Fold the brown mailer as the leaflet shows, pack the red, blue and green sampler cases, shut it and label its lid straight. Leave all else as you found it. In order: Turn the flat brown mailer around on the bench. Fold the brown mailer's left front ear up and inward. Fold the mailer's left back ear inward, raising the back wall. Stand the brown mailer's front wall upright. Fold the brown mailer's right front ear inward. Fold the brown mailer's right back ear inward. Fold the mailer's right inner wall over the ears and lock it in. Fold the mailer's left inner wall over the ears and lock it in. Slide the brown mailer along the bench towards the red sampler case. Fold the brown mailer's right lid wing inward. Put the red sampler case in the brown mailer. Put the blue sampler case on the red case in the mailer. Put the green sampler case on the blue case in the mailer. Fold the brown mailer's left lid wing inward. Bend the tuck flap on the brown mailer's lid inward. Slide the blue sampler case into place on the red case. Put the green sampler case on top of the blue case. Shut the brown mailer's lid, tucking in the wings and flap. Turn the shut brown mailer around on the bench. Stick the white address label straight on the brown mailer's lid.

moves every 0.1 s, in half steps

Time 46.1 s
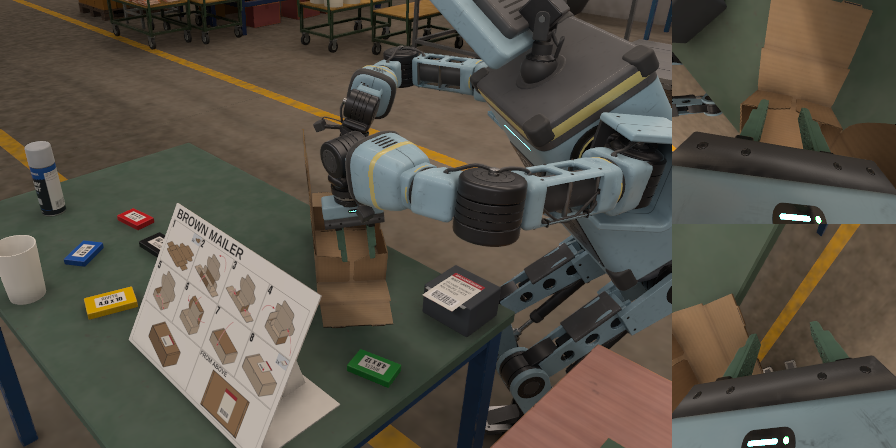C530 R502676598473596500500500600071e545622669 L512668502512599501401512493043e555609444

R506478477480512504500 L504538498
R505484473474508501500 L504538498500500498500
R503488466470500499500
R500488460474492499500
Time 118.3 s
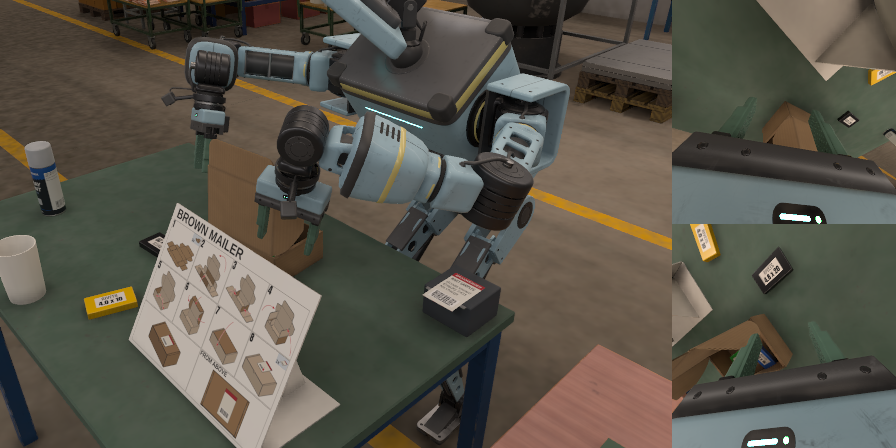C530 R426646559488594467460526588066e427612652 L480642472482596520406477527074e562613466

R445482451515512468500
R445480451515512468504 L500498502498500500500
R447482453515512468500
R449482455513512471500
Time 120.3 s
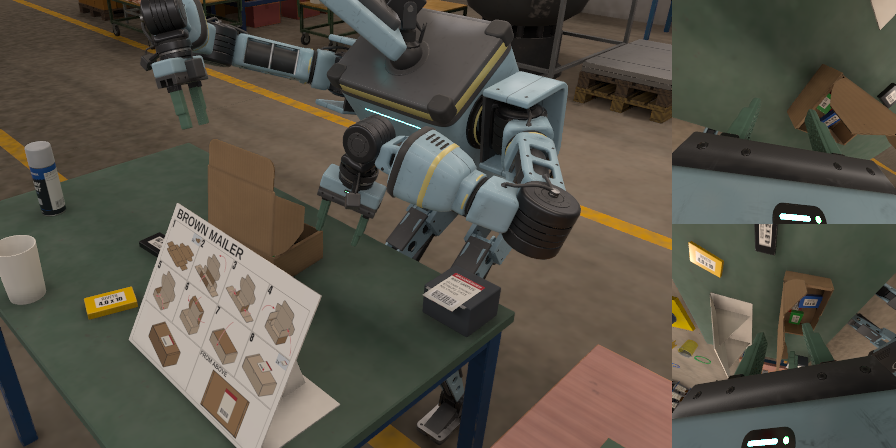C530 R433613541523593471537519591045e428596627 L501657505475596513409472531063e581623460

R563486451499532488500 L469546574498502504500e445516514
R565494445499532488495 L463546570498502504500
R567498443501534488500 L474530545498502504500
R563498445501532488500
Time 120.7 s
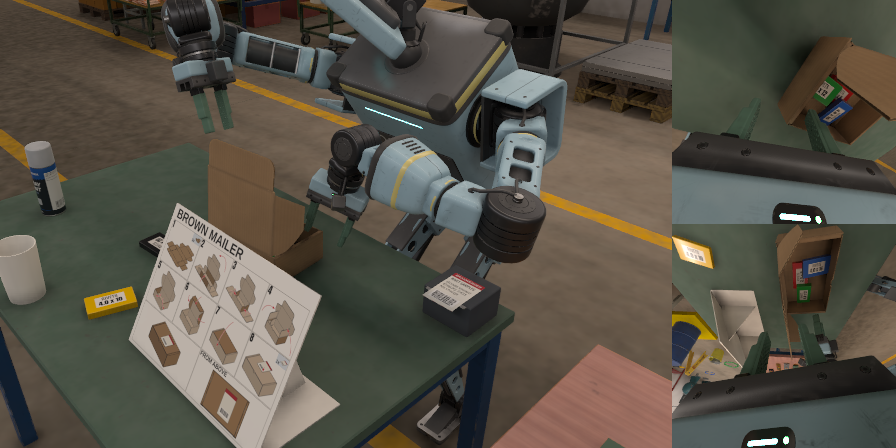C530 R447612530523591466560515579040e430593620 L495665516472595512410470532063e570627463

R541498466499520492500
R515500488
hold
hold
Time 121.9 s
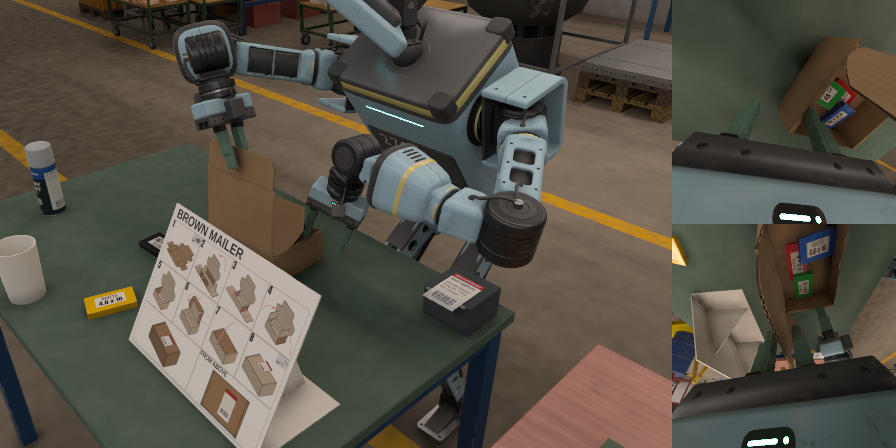C530 R455627522525591467564510576021e431599613 L494669516470595512411468532063e571629464

hold
hold
hold
R500500500498500500500
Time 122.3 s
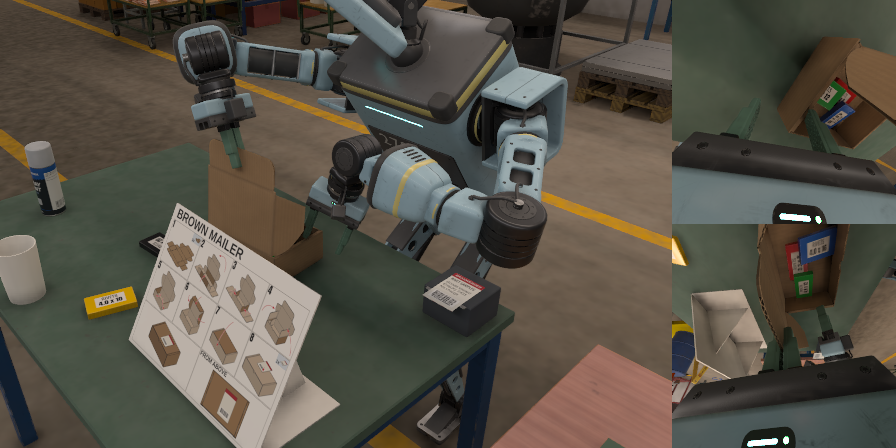C530 R455627522525591467564511576002e430599613 L494669516470595513411467532063e571629464

R500500498489500509500
R498500498478500518500
R498500498470500523500
R498500498470500525500
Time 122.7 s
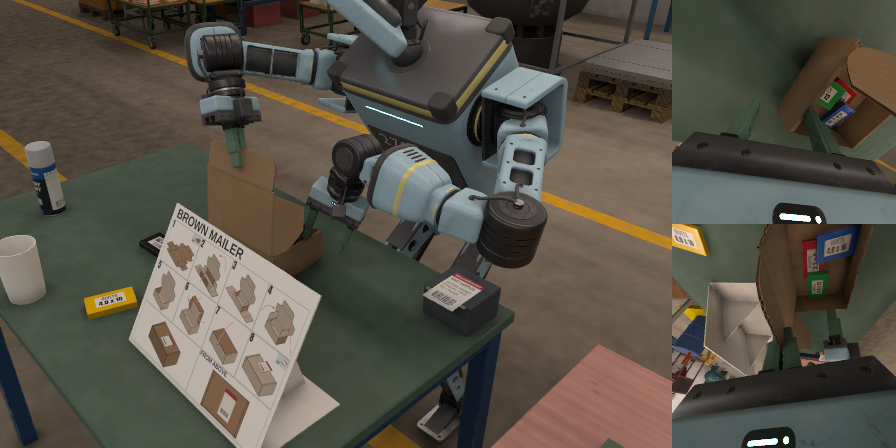C530 R455627522512587452562531572002e429600619 L494669516470595512411467532063e571629464

R498502496470498525500
R498502496470498525500e494502537
R498502496468500525500
R495504494468500525500
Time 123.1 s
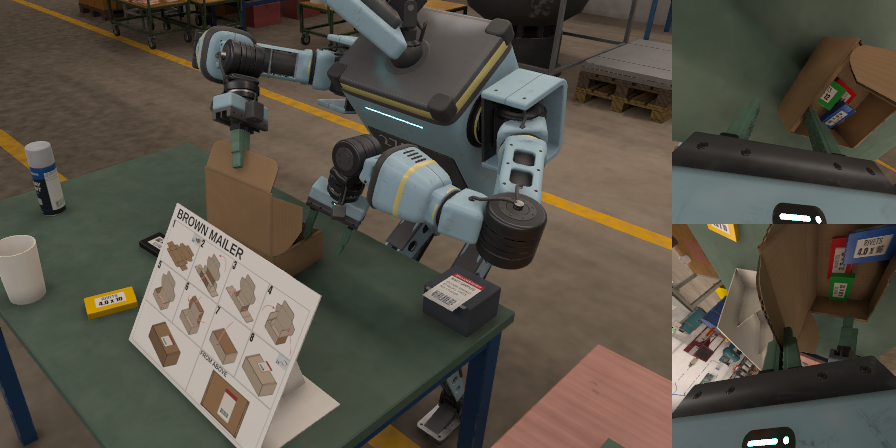C530 R455628521497576435554556563002e427601626 L494669516470594512411467532063e571630463

R495504494470500525500
R495504494470500525500
R495506494470498525500
R495506494470498525500
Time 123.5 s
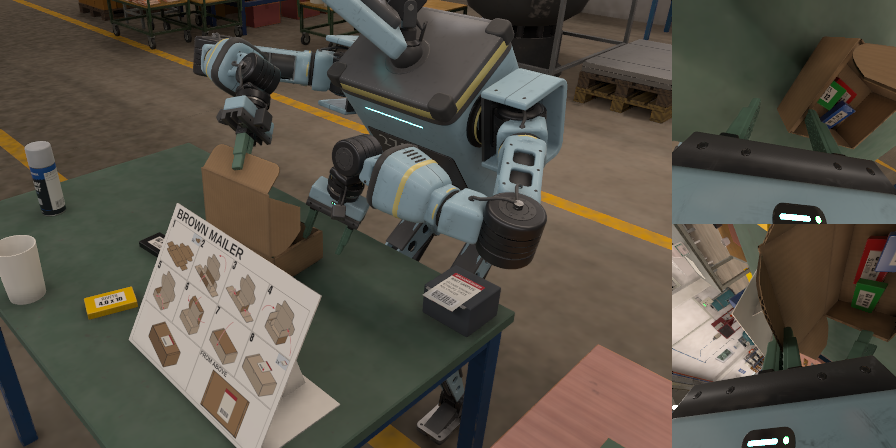C530 R454628521485558420541577549002e426605631 L494669516470594512411467532063e571630463

R497508492470498525500e493552513
R497508492470500525500e493572509
R495508490470500525500e498588502
R495508490470498525500e503596506
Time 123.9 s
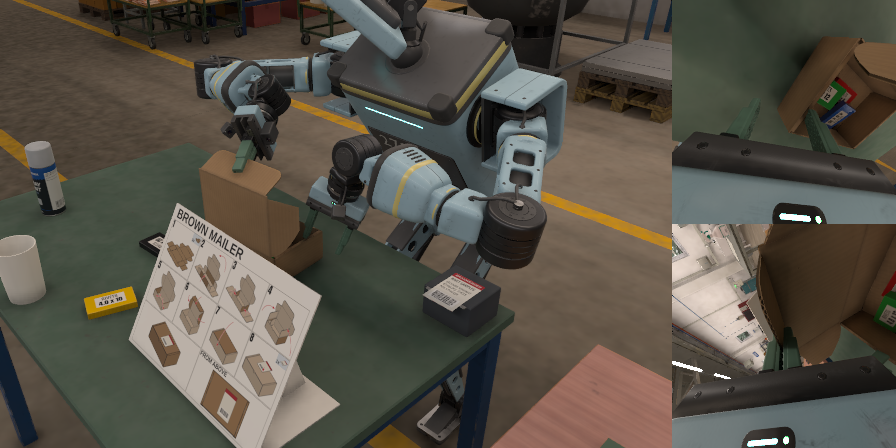C530 R453630520476536410525592530002e425619634 L494669516470595512411467532063e571630463

R495508490470498523500e511600505
R495508490470500523500e517602506
R495508488470500525500e523602506
R493508489470500525500e531604509
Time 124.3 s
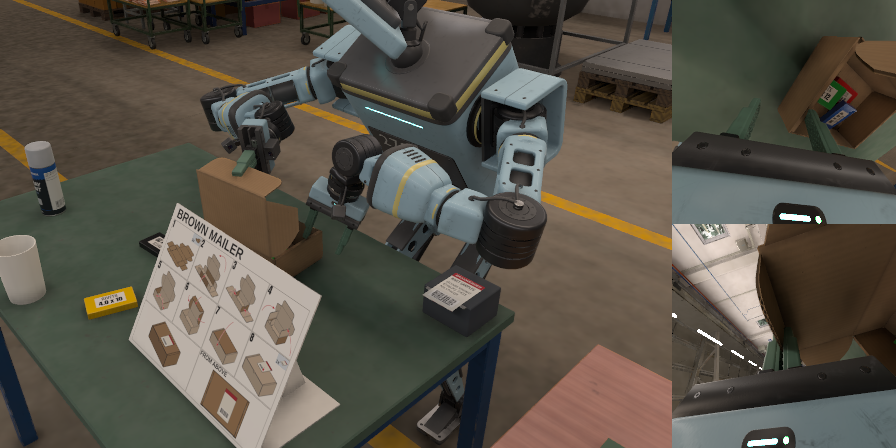C530 R452631518473511404507599509002e428640636 L494669516470595512411467532063e571630463

R493508489470500523500e539606508
R491508489470502523500e547606509
R491508489470502525500e559606506
R491508489472502523500e565600503
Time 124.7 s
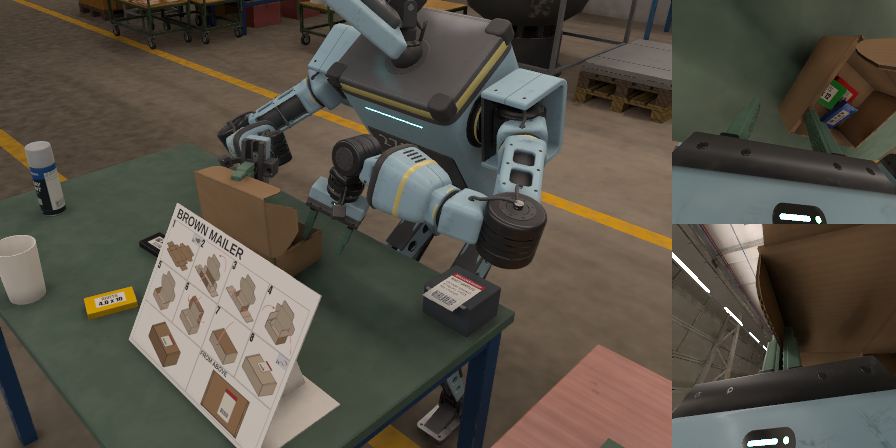C530 R451633517475486404489599488002e438661638 L494669516470595512411467532063e571630463

R491506493481504514500
hold
hold
hold
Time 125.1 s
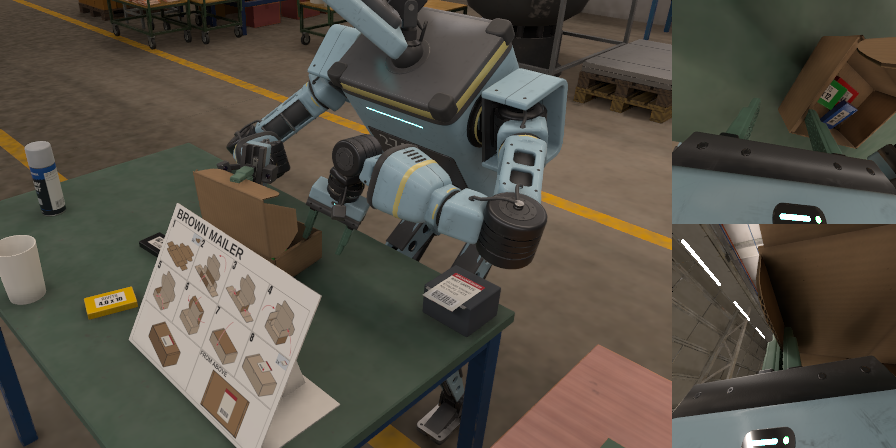C530 R451633517475480405485597483002e443669639 L494669516470595512411467532063e571630463

R498496500511504489500e495494488
R501492506524504477513
R505490510529504473500
R509490511527502473532
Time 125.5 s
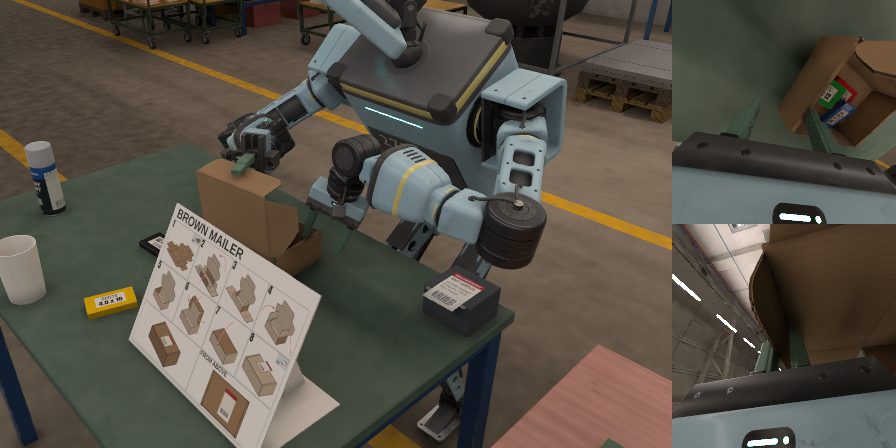C530 R452632518472500404500600500022e438662637 L494669516470595512411467532063e571630463

R510494515530502475500
R508490521532502475515
R509482533532500475500
R508476543530500475504
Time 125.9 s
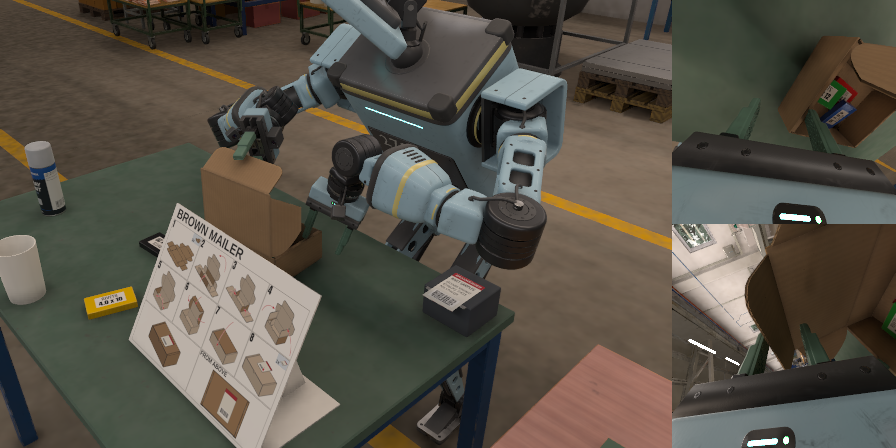C530 R455628524474526407519596522048e432652633 L494669516470594512411467532063e571630463

R507468548530500475500e474430501
R509468545530498477505e476430500
R514496539529490493500
R519532532527482509500
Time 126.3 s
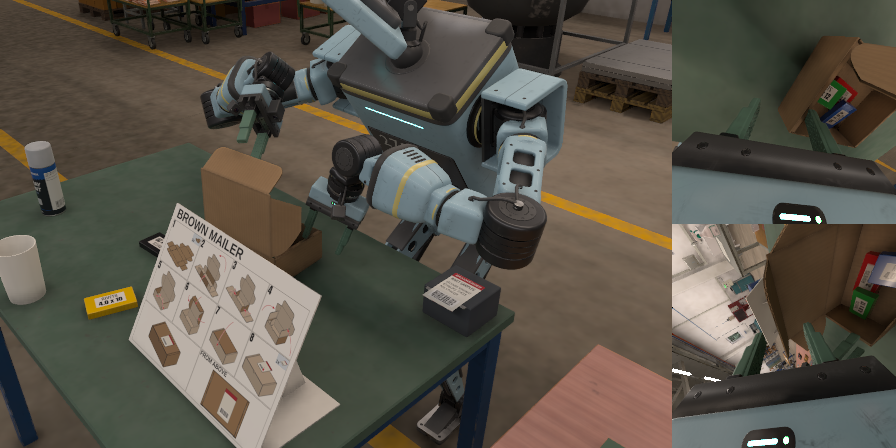C530 R457626534482548414526587543053e428639634 L494669516470594512411467532063e571630463

R519546524524476518500
R514544519524474520506
R510538515524476520500
R507534511524476520500
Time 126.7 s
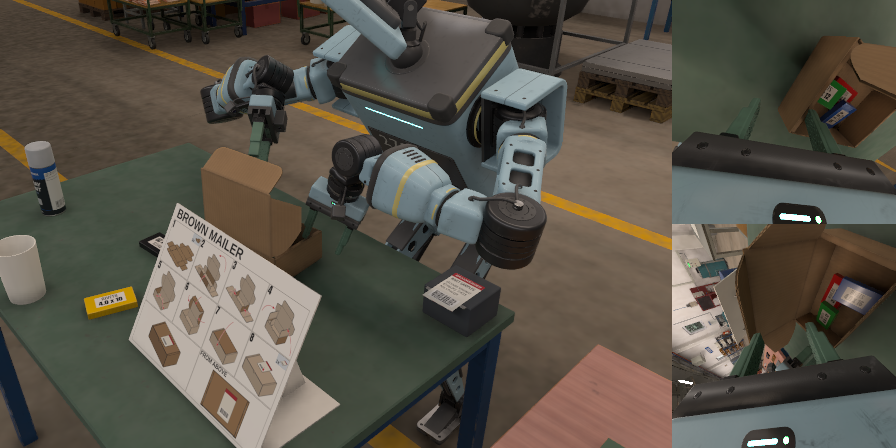C530 R460634538489560421504580560059e427637638 L494669516470594512411467532063e571630463

R505532510524476520500
R503530508524476520505
R503532508524474520500
R505532506524474520500
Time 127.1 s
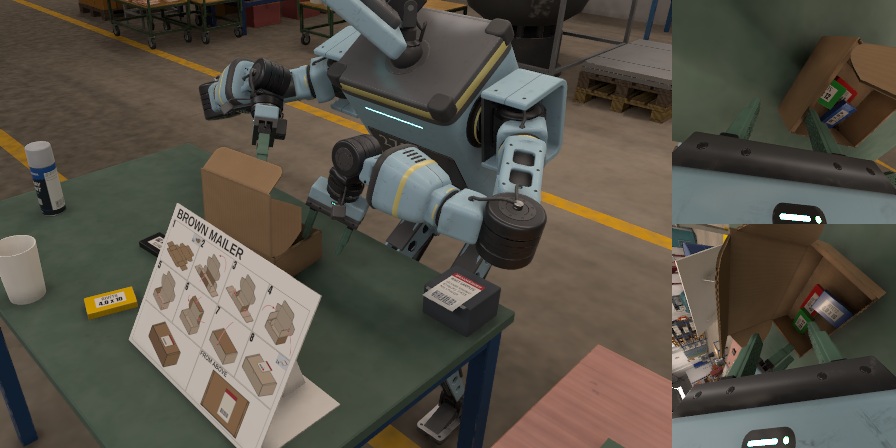C530 R461641540493572431480567572064e427634636 L494669516470594512411467532063e571630463

R503532506524476518500
R502532504524476518500e498484480
R502530504524476520500
R502532502524476520500
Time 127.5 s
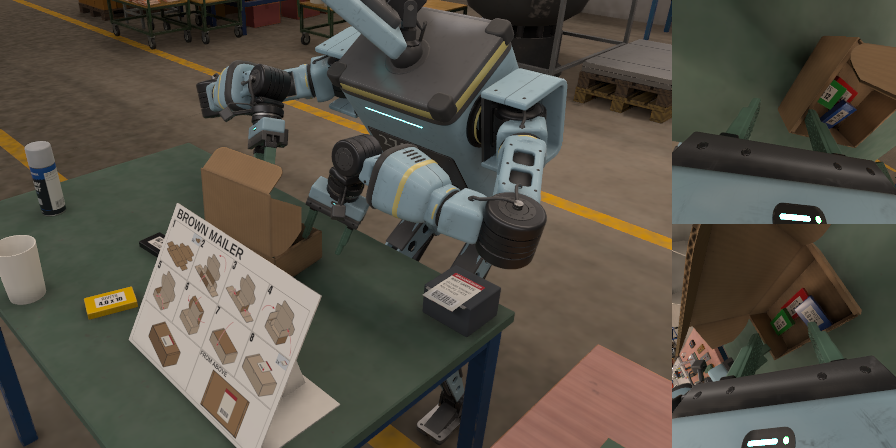C530 R462648541493582444459549577064e426631632 L494669516470595512411467532063e571630463

R502532502522476520500
R502532502522476520500
R500532502524476520500
R500532502524476520500
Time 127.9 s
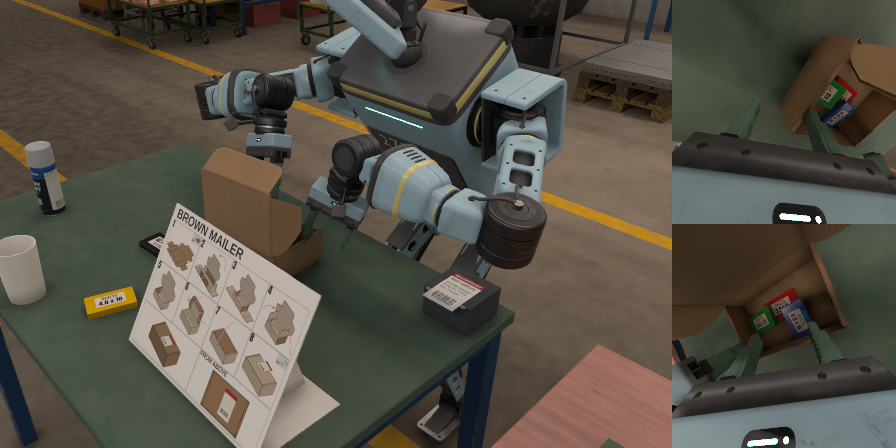C530 R462655541489590457439528574064e427630626 L494669516470595512411467532063e571630463

R500530502524476520500
R500530502524476520500
R500530502524476520500
R500528502522476518500
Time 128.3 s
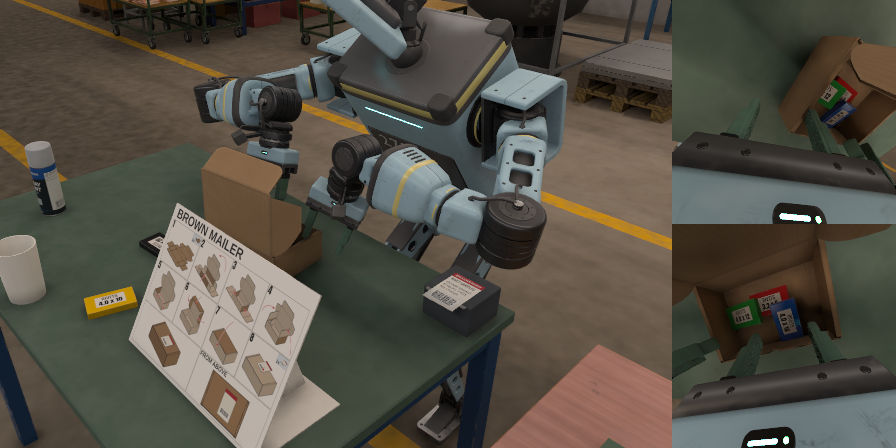C530 R463661541482594471424505565064e428629618 L494669516470595512411467532063e571630463

R500518502513486511500
R500506500504496504500
hold
R500500500500500500500
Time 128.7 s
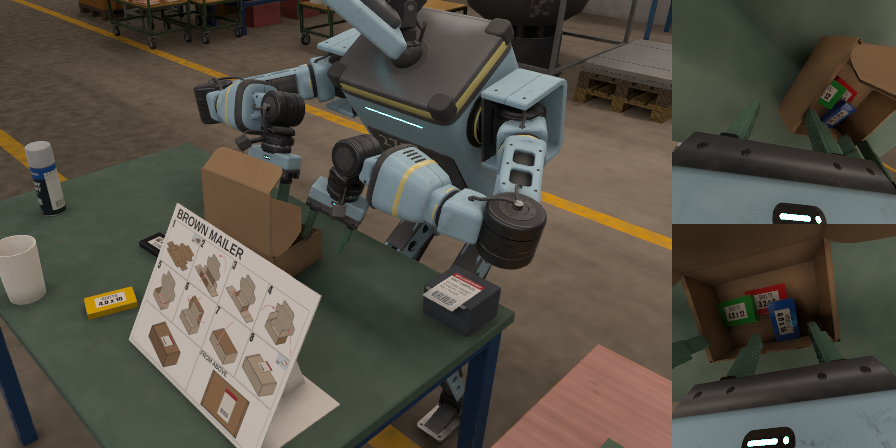C530 R463662542480595474421500562064e428628616 L494669516470594512411467532063e571630463

R498506498
R495530494e500508504
R493554491500502500494
R493560493
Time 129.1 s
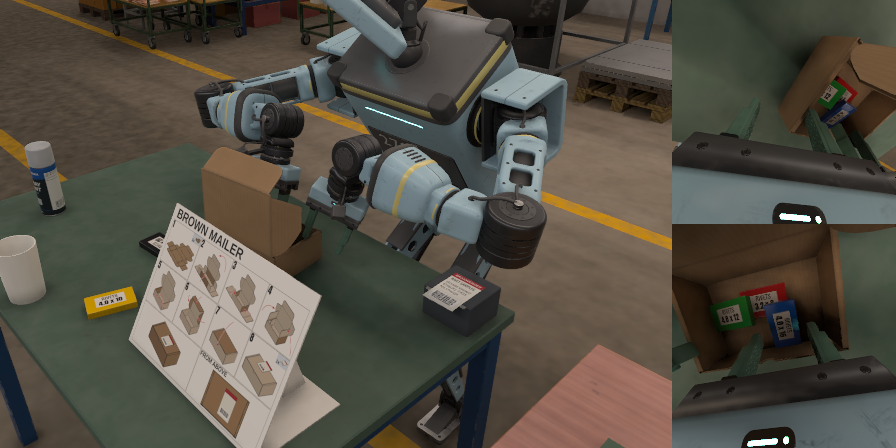C530 R462670540480595475422500562058e429630616 L494669516470595512411467532063e571630463

R493554493
R493546495
R496536496
R498520498
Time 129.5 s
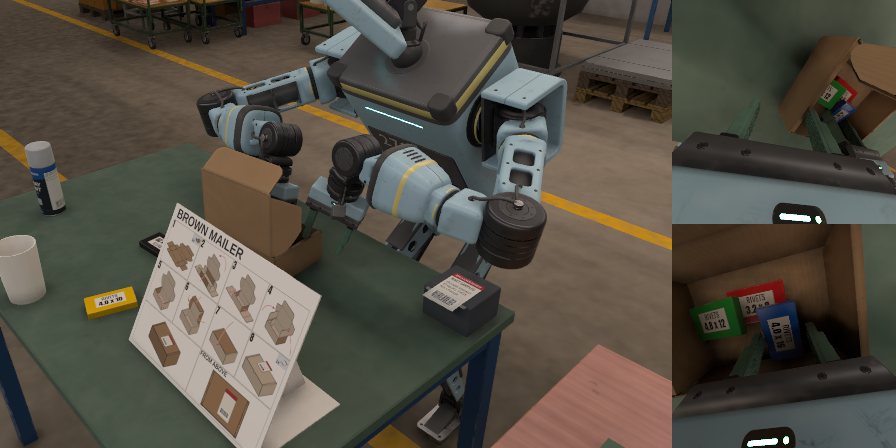C530 R461679539480595475422500562058e430636617 L494669516470594512411467532063e571630463

R500508498
hold
R500500500500500500460
R500500500500500500460
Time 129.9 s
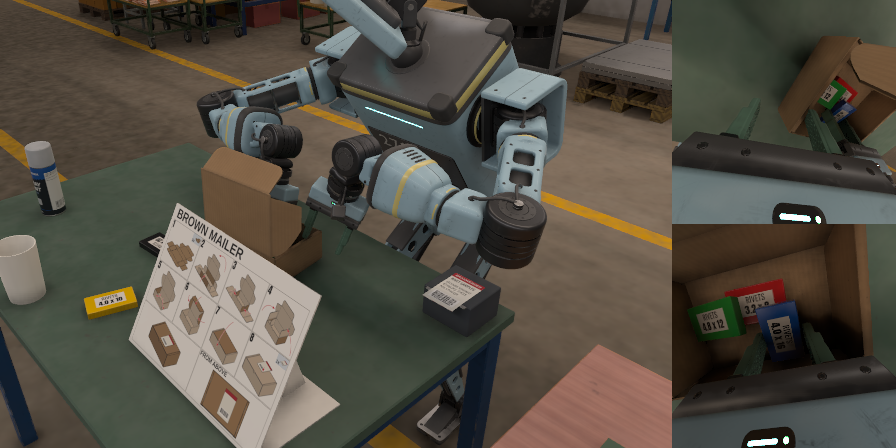C530 R461679539480595475422500562047e430636617 L494669516470594512411467532063e571630463

R500500500500500500460
R500500500500500500490
R500500500500500500490
R498500500500500500490
hold
hold
R500500498
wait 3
R495488492506500495500
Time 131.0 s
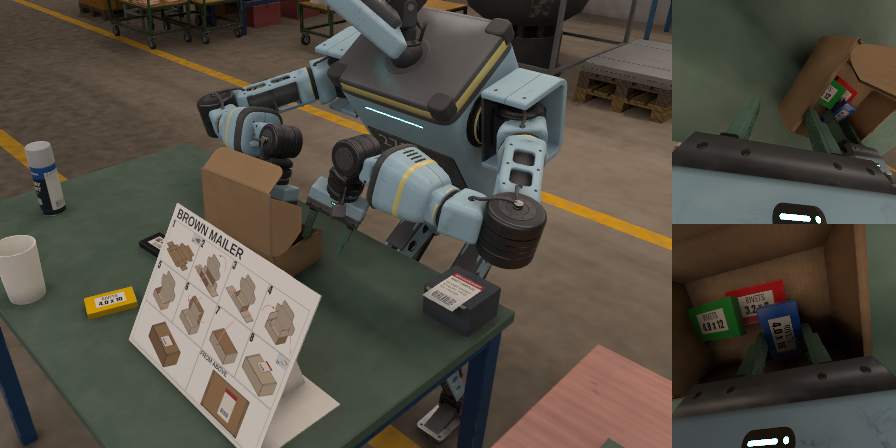C530 R461679539480595475422500562046e430636617 L494669516470594512411467532063e571630463

R490478485513500491500
R483482472517500486500
R480494464515502486500
R485504471509502493500
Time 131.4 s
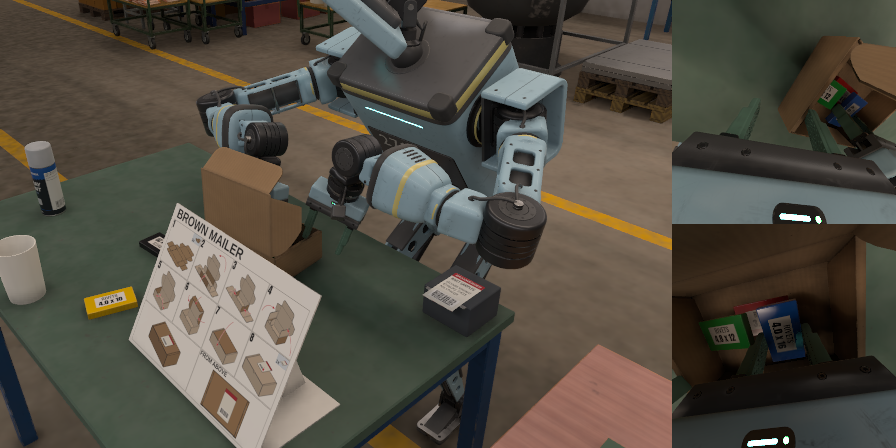C530 R458676534488598485422500563046e431634611 L494669516470595512411467532063e571630463

R493512487504500498500
R498510496
R500504498500500500510
R500502500500500500509
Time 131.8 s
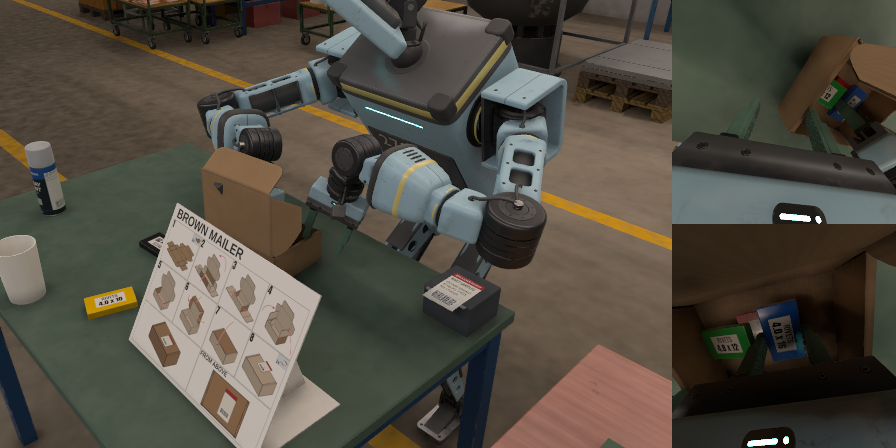C530 R457677532489598486422500563055e432634609 L494669516470595512411467532063e571630463

hold
hold
hold
hold
R506460517496502500500e491474511 L502494500499496494500
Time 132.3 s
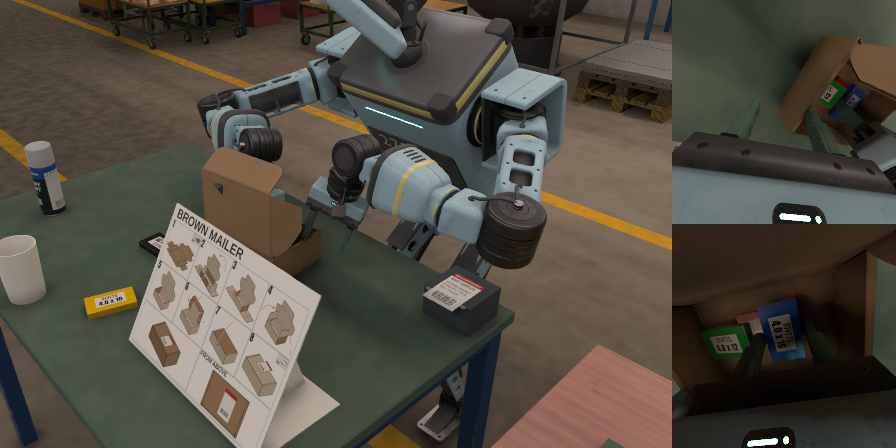C530 R457677533489598486422500563055e432635609 L494669516470595512411468532063e571630463

R512422537494506501505 L502476500501492494500
R501414550496512496500 L504464496502480496500
R488430558499516488500 L509466493502470496500
R462450562500518484500 L505474493504466498500
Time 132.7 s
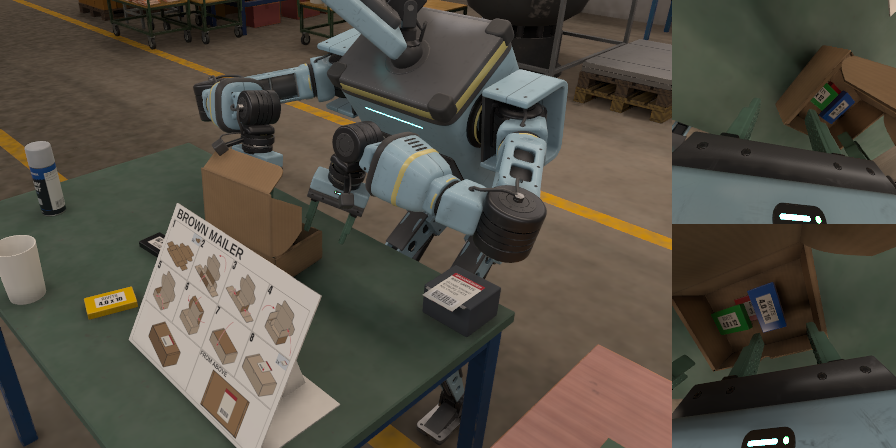C530 R456660544493598484428506569060e428627618 L496663515471595509406470516063e570626463

R440468564500518484504 L494480499504464498500
R426478566502518484500 L483488508504464498500
R420482566503518486500e495488585 L473494513504464498500
R420480560503518486500 L469498513504464498500
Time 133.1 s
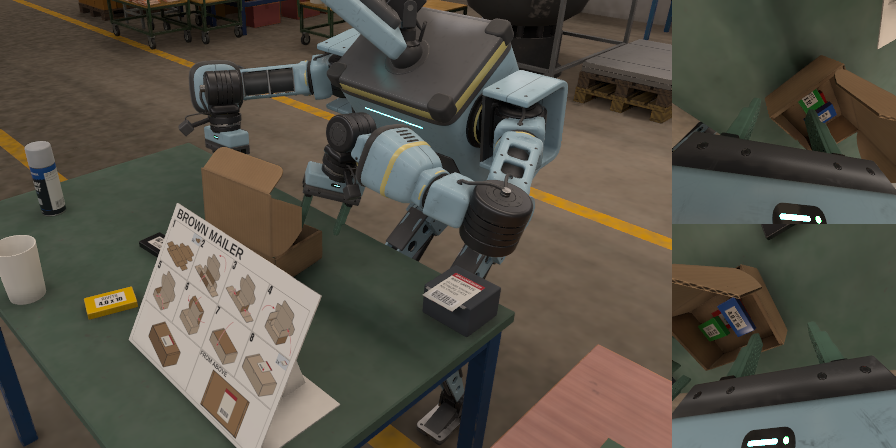C530 R440655558502599485439513578064e425626636 L491660517471596504405471489063e565625465

R418476547501518486506 L467500515504464498500e457490516
R416470523500518484500 L467502515504464498500
R417466496503518486500 L467504515504466498500
R426462463503518486500 L467504515504464498500
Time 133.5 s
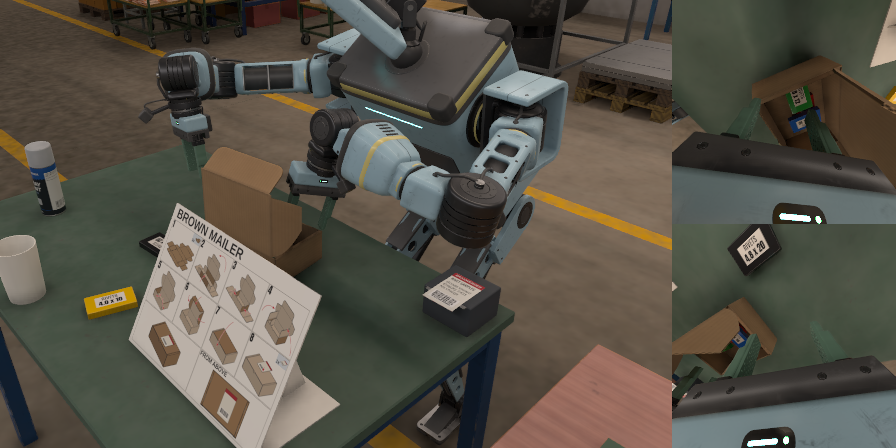C530 R423648561512598485452519586070e425623642 L484661520472596499411474463063e555623469

R435460438503518486504 L467504513504464500500
R442462424501518486500 L469506511504466500500
R450464423501518488500 L471510507504466498500
R469478449 L472518503504464498500
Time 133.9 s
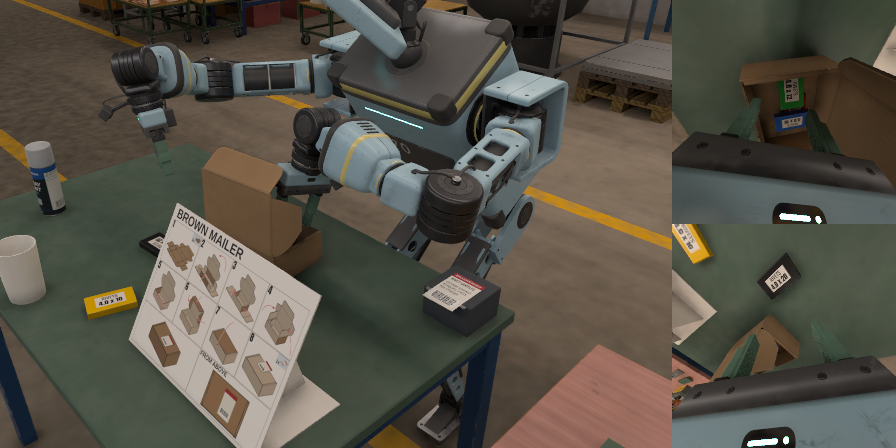C530 R412640546521596484465523591074e426618623 L478662522474597495423476441063e547624473

R490492481502504500500 L474524497504464498503
R500500498 L475526492504464498500
L479526492504468500500
L487518493502480500500
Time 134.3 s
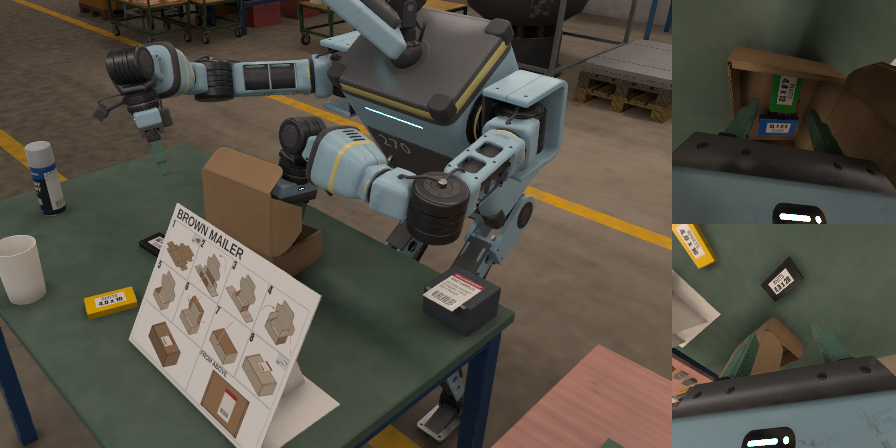C530 R411640545520597484466522591074e427617620 L473668521477597491440479423066e543627477

hold
hold
hold
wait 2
L497522494502500500500
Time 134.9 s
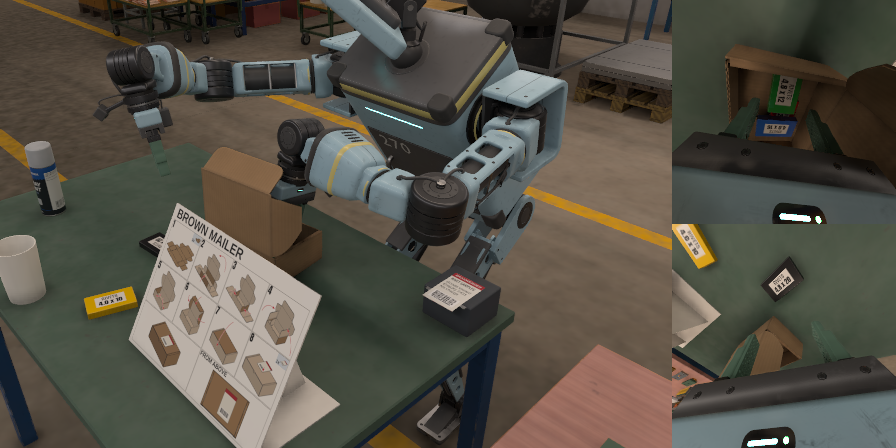C530 R411640545520597484466522591074e427617620 L473668520478597491441479422066e543627477

L495542488504500498495
L495554488
L495552494502500498500
L498534498502500498500
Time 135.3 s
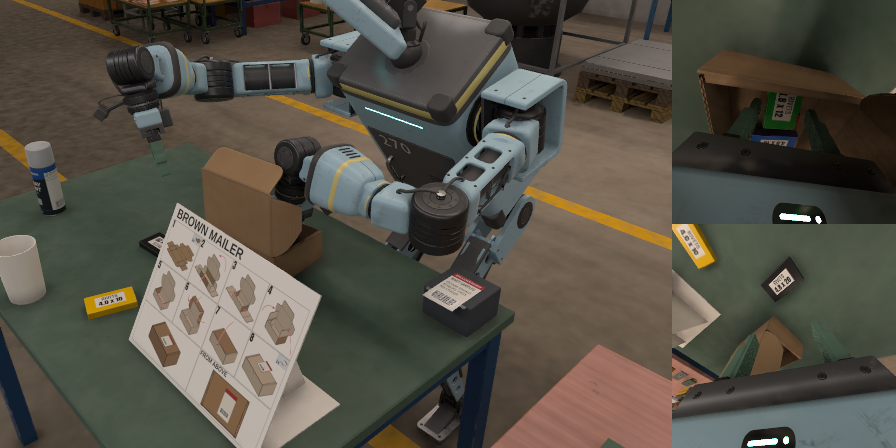C530 R411640545520597484466522591074e427617620 L472678519479598493440482422061e544633477

L498510500
hold
L500500502500500500460
L500500500500500500460
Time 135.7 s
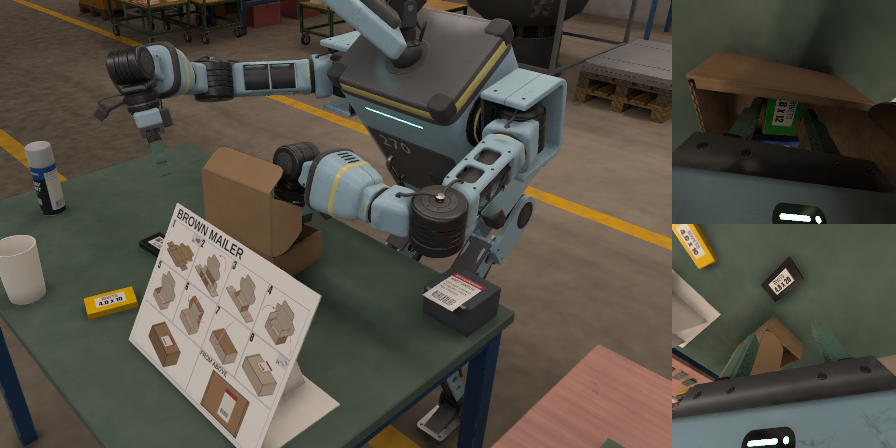C530 R411640545520597484466522591074e427617620 L471680519480598494440482422052e544633477

L500500500500500500460
L500500500500500500490
L500500500500500500490
L500500500500500500490
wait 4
L493478507495500494500
L484458516491500489500
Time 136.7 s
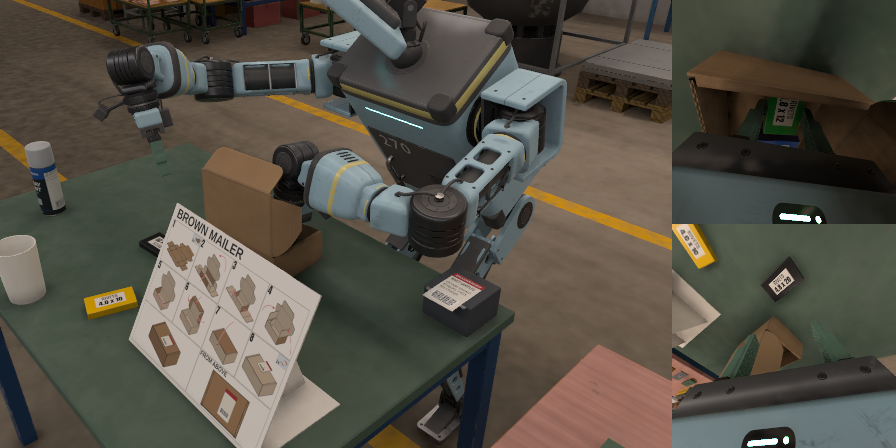C530 R411640545520597484466522591074e427617620 L471678519481598492440482422048e543632478

L467462530489500487500
L454480539489500487500
L446492544489500487500
L446496542491500487500
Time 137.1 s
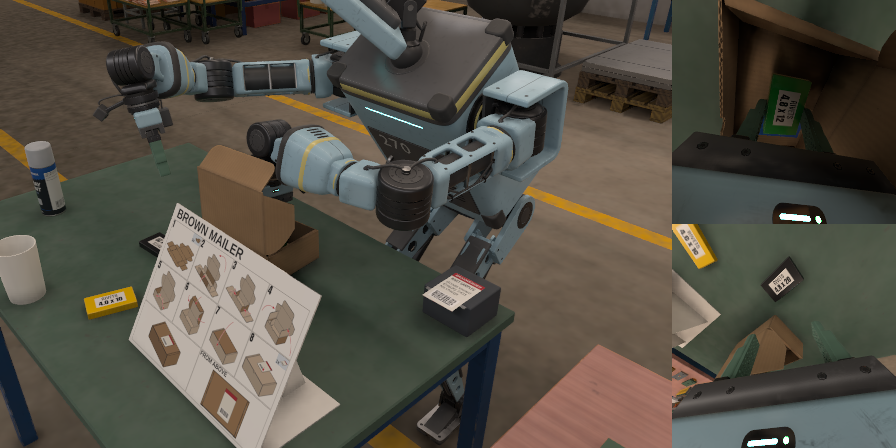C530 R411640545520597484466522591074e427617620 L462673526491598485438483423048e529626490

L463504528493500493500
L481510512
L494510501
L500504498500500500514
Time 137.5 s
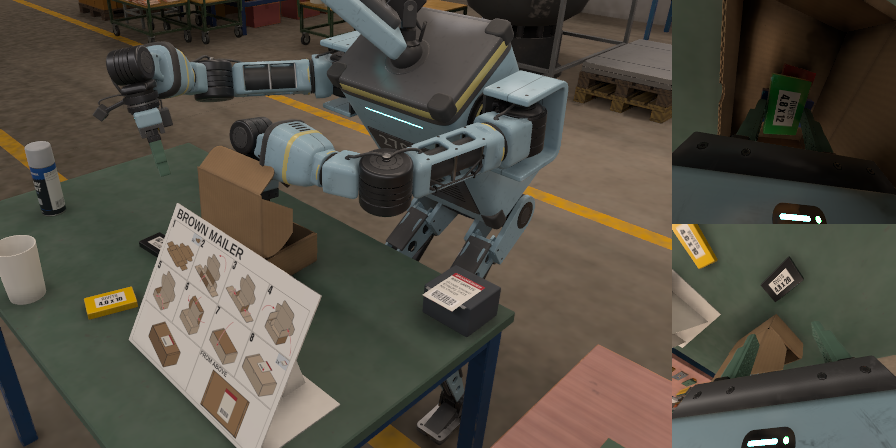C530 R411640545520597484466522591074e427617620 L457674530495598482438482424048e523625498

L500500500
hold
hold
hold
hold
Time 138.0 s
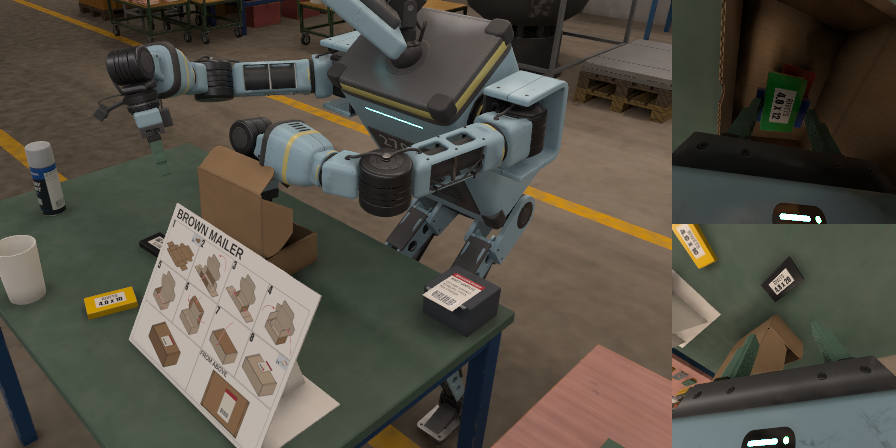C530 R411640545520597484466522591074e427617620 L457674530495598482438482424062e523625498

L519466512502506504500
L540432522505512506500e519466468
Re498494504 L560426516504522504500e532446455
L573444503504528502500e544454443
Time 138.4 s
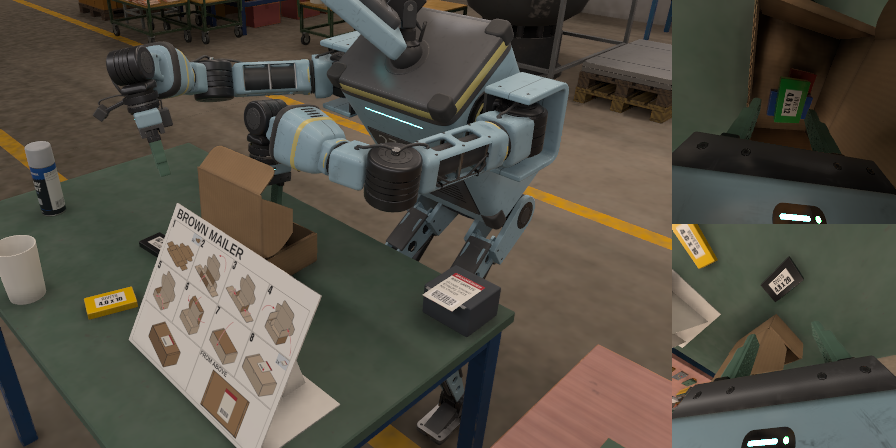C530 R411640545520597484466522591074e427616620 L464663533490598485432482429062e527619492

L580462480506532503500e559476432
L582476459506534503500
L585484447506534501500
L585486443506534501504
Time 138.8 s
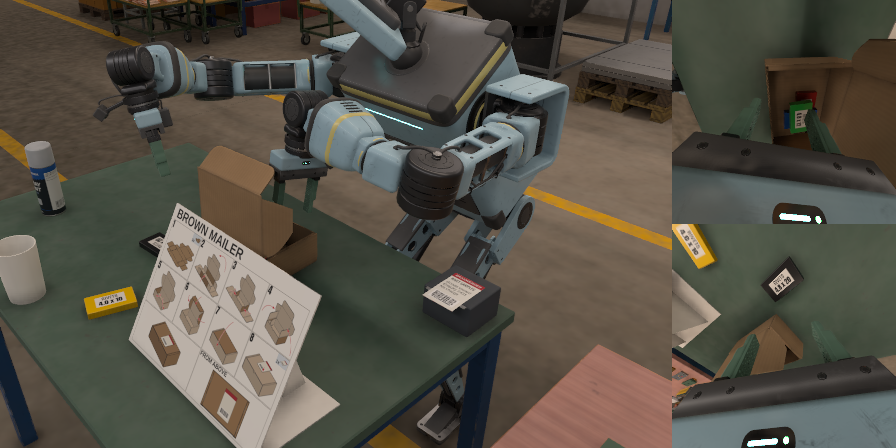C530 R411640545520597484466522591074e427616620 L481657526484598491417482447062e542616477

L586488441506534501500
L582488437504534504500
L571484430504534504500
L557478424506534501504
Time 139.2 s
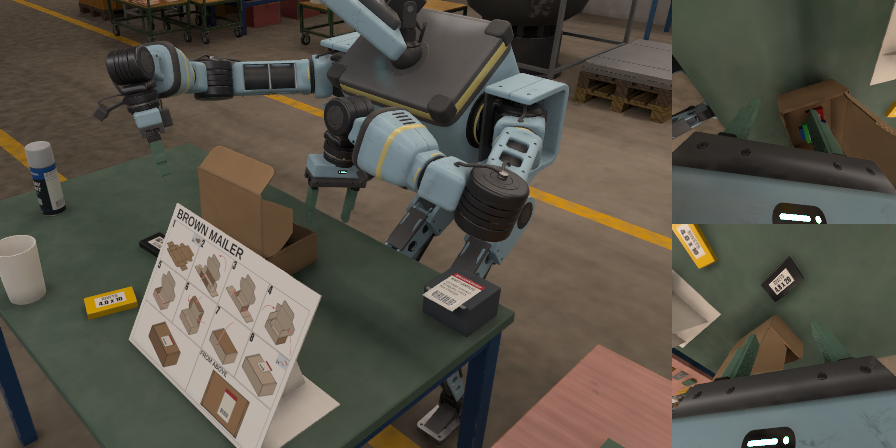C530 R411640545520597484466522591074e427616620 L498654513480598499407481469066e565618464

L532472420506534501500
L506468419504534504500
L474466420504534504500
L450466425504534504504e488486503
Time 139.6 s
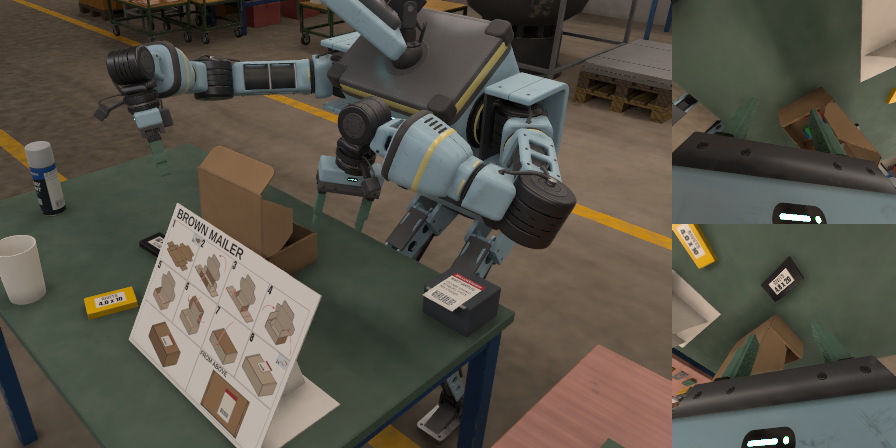C530 R411640545520597484466522591074e427616620 L501647496479597509402480492070e578618461

L437466430504536504500
L437468436504532504500
L460480460502520502500
hold
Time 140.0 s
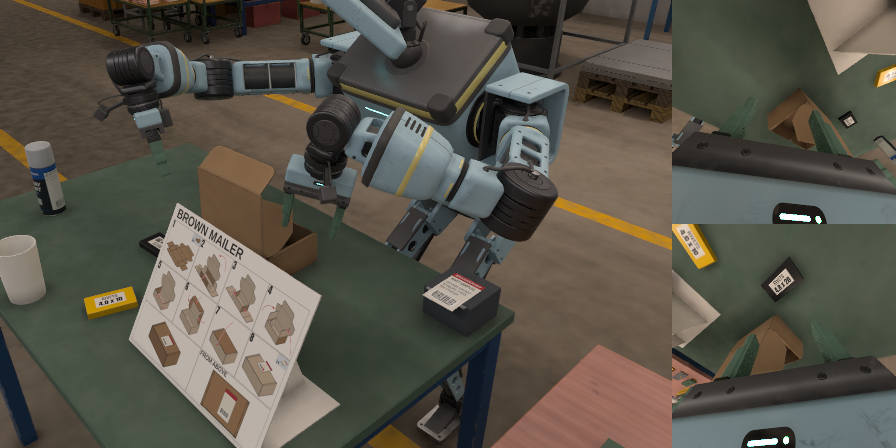C530 R411640545520597484466522591074e427616620 L489641483480596517403478512074e571616463

hold
hold
R530500483498502500500 L470502523500502500500
R561500468498506500500 L440502546500504500500
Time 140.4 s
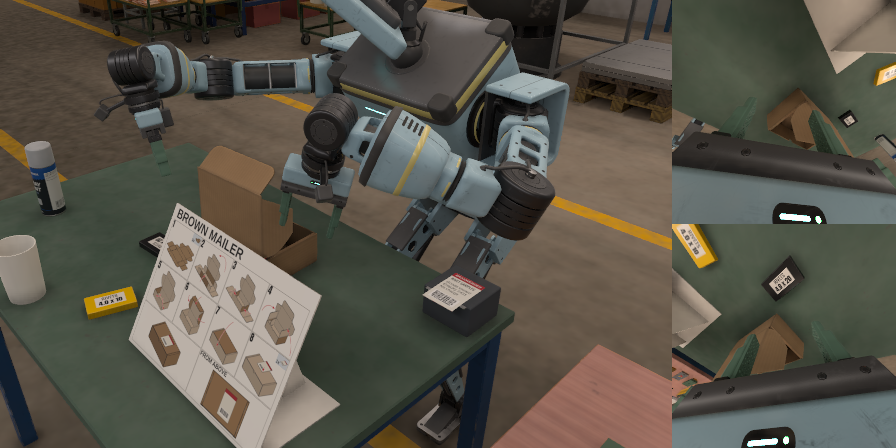C530 R414640544520597484466522591074e427616620 L487641485480596517404477513074e568616463

R573502462500506500500 L428500558498506500500
R569500463500506498500 L431500555498506500500
R565500465500504498500 L439500552500506500500
R555502472500504500500 L446502546
